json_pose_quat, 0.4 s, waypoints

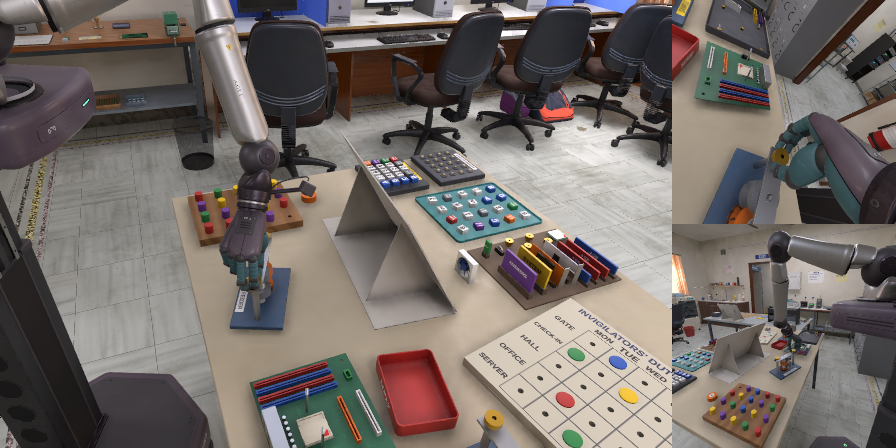R 460 -32 124, 0 1 -100, -17 -99 -1, 19, tips 16 28 124, 23 61 125, 6 62 124, -10 40 61, -21 39 55. Camera 604 -729 749, 1 82 -57, 100 1 4
{"arm": {"position": [0.460, -0.032, 0.124], "rotation": [0.004, -0.996, 0.087, 0.001], "gripper": 0.019, "thumb": [0.016, 0.028, 0.124], "index": [0.023, 0.061, 0.125], "middle": [0.006, 0.062, 0.124], "ring": [-0.010, 0.040, 0.061], "little": [-0.021, 0.039, 0.055]}}

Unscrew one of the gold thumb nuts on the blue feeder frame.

{"arm": {"rotation": [0.003, -0.996, -0.091, 0.002], "gripper": 0.005, "thumb": [0.016, 0.046, 0.118], "index": [0.022, 0.053, 0.122], "middle": [0.006, 0.055, 0.121], "ring": [-0.010, 0.041, 0.057], "little": [-0.021, 0.040, 0.052]}}
